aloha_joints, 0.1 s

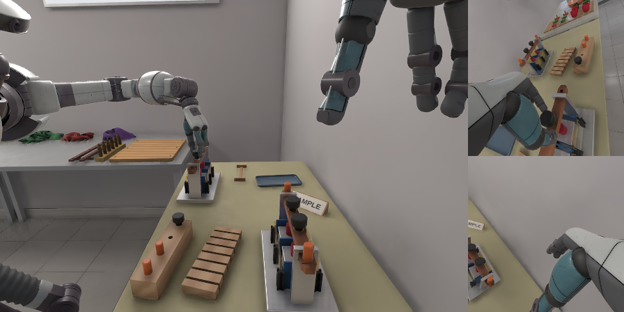R joints 23 110 19 91 105 -64 8, 679 -611 431, 0 0 -100, 100 0 0, 119, tips 21 -14 152, 30 130 154, 6 130 155. L joints 120 55 -89 114 102 -57 -19, 645 108 177, 0 1 -100, -25 97 1, 25, tips 22 -27 153, 22 -89 155, 8 -54 92. Torso joints 406. Base. Camera 446 -784 461, 35 88 -32, 93 -37 -2
[2.091, 0.963, -1.545, 1.997, 1.784, -0.990, -0.340, 0.21, 0.022, -0.027, 0.153, 0.022, -0.089, 0.155, 0.008, -0.054, 0.092, 0.403, 1.920, 0.332, 1.591, 1.841, -1.122, 0.145, 1.00, 0.021, -0.014, 0.152, 0.030, 0.130, 0.154, 0.006, 0.130, 0.155, 0.406, 0.000, 0.000, 0.000]

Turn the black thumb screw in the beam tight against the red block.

[2.123, 0.998, -1.582, 2.104, 1.503, -0.939, 0.150, 0.21, 0.021, -0.026, 0.153, 0.022, -0.089, 0.155, 0.008, -0.054, 0.092, 0.403, 1.921, 0.332, 1.591, 1.840, -1.122, 0.145, 1.00, 0.021, -0.014, 0.152, 0.030, 0.130, 0.154, 0.006, 0.130, 0.155, 0.406, 0.000, 0.000, 0.000]
